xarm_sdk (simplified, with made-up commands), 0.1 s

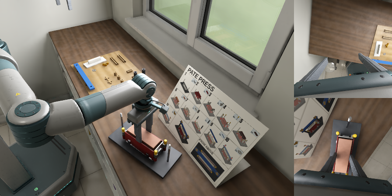R 330 -758 89, 0 0 -100, -100 -2 0, 53. L 676 256 292, 0 0 -100, 0 -100 0, 128. Base. Camera -72 -1119 795, 56 48 -68, 65 -76 0
right.set_servo_cartesian([330.4, -757.7, 89.1, 179.9, -0.1, -88.9])
right.set_gripper_position(352)
left.set_servo_cartesian([675.7, 256.3, 291.8, -179.9, 0.1, 0.1])
left.set_gripper_position(850)
base.move(0.0, 0.0, 0.0)

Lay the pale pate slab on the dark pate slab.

right.set_servo_cartesian([330.2, -757.6, 89.9, 179.9, -0.1, -88.9])
right.set_gripper_position(343)
left.set_servo_cartesian([675.6, 256.4, 291.9, -180.0, 0.1, 0.1])
